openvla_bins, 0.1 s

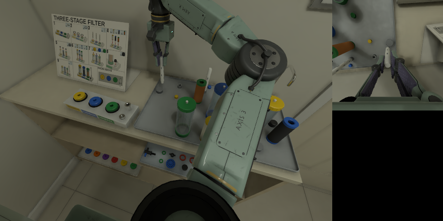R -18 -209 599, 1 66 75, -91 -31 28, 14. Base. Head 18 49. Camera 1327, 0 -66 -75

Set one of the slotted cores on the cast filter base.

105 131 122 128 128 128 17 128 128 128 128 128
